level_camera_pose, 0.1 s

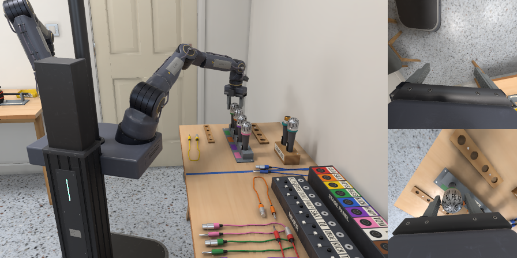R 215 590 1702, 0 100 0, 79 0 -61, 60. L -717 447 1683, 0 100 0, -97 0 25, 110. Base. Camera 734, 0 38 92, 100 0 0
R554647676500600500579500439060 L321612671500600500403500525110 B500500500

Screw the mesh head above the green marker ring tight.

R554641676500600500581500441060
